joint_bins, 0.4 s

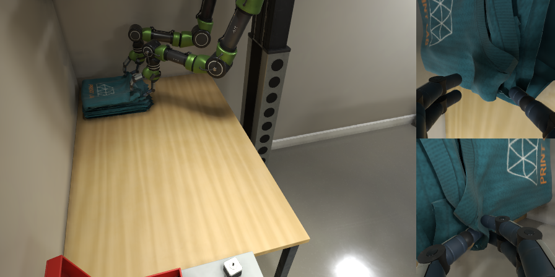R joints 10 7 94 0 -104 -10, 585 -292 931, 61 0 -79, 79 0 61, 0, tips 0 -10 145, 12 2 146, -12 4 147. L joints -39 14 84 0 -97 39, 541 -78 930, 65 0 -76, -76 0 -65, 60, tips 0 39 146, 12 -38 147, -12 -38 147. Torso joints 749. Base. Camera 573 1290 1716, -22 -74 -64, -96 28 1

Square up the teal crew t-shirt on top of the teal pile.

128 128 128 128 128 128 0 128 128 128 128 128 128 128 128 128 127 127 130 127 128 129 122 128 128 128 128 128 128 128 128 128 128 128 128 128
